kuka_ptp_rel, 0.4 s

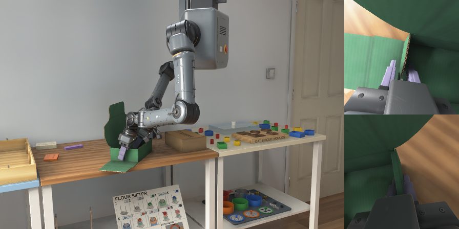R joints 59 16 -121 91 -26 -59 139, 414 -38 27, 55 4 -83, 10 -99 1, 14. L joints -14 18 -27 104 8 -67 30, 381 184 29, 34 4 -94, 11 -99 0, 27. Torso joints 636. Base. Camera -455 1664 515, 35 -92 -16, -94 -35 -2

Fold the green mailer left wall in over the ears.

R: PTP_REL {A1 0.06, A2 0.06, A3 -0.05, A4 0.04, A5 0.01, A6 0.02, A7 0.00}
R: GRIP(5.3)
L: PTP_REL {A1 -5.39, A2 -0.01, A3 5.91, A4 13.10, A5 -5.55, A6 -9.22, A7 -5.95}
L: GRIP(14.4)
